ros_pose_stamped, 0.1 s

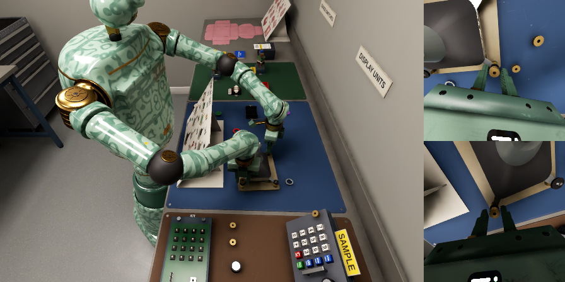R 498 -94 60, 0 0 -100, 99 12 0, 28. L 571 107 60, 0 0 -100, 1 100 0, 28. Base. Camera 597 -643 848, -25 65 -71, 95 31 -5
right_pose: {position: {x: 0.4982, y: -0.0941, z: 0.0602}, orientation: {x: 0.663, y: 0.749, z: 0.000, w: 0.002}}
right_gripper: {position: 0.0282}
left_pose: {position: {x: 0.5706, y: 0.1071, z: 0.0602}, orientation: {x: -0.004, y: -1.000, z: 0.002, w: 0.001}}
left_gripper: {position: 0.0282}
base: {forward: 0.0000, left: 0.0000, turn_left: 0.000}

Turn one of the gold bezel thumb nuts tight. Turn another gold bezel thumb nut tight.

right_pose: {position: {x: 0.4983, y: -0.0942, z: 0.0606}, orientation: {x: 0.478, y: 0.878, z: -0.004, w: 0.000}}
left_pose: {position: {x: 0.5706, y: 0.1070, z: 0.0606}, orientation: {x: 0.208, y: -0.978, z: 0.002, w: 0.001}}
